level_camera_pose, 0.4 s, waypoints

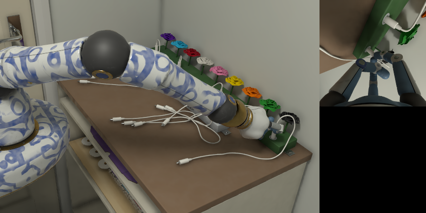R 341 677 919, 69 57 43, 49 -82 31, 17, tips 0 28 102, 7 7 143, -8 7 143. Base. Camera 1585, 2 55 83, 100 -4 0
R585669480569557543549418531017t500500500i500500500m500500500 B500500500

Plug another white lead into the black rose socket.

R585671480569558543549419531033t500500499i511504501m490504501
